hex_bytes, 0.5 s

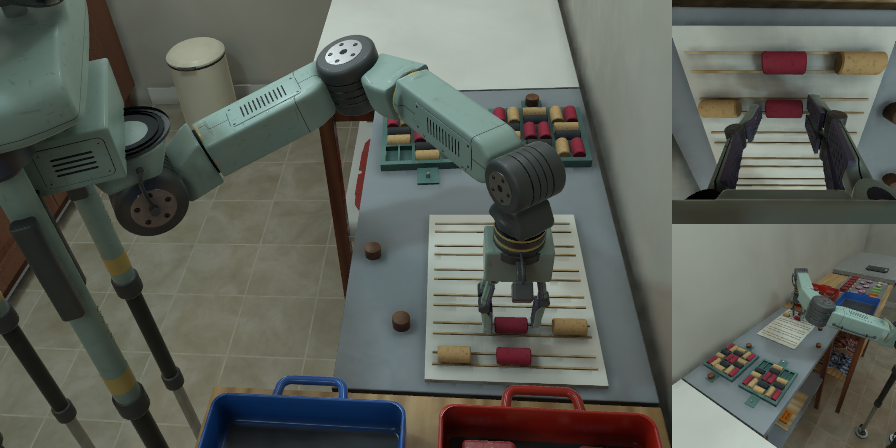R 166 752 625, 0 100 1, -99 0 12, 54. Base. Camera 795, -7 66 74, 99 11 0

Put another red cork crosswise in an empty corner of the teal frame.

7FC7FD7F7800800800AB5800800800
